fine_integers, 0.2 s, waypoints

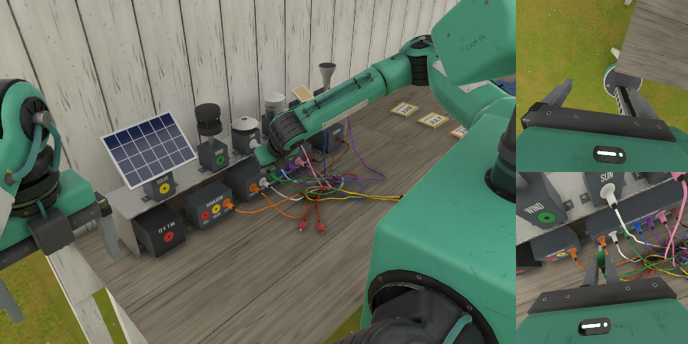R 664 -226 178, 53 -17 -83, -29 -96 1, 13. L 413 389 453, 0 0 -100, 0 -100 0, 110. Base. Camera 18 453 814, 58 -58 -57, -73 -68 -5
66420,-22636,17825,28837,-4237,8785,1341,41292,38947,45316,-31366,-14,-70,11000,0,0,0

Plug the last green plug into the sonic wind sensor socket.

68832,-17803,17627,29472,-2139,9088,0,41279,38988,45282,-31361,-14,-70,11000,2,4,1
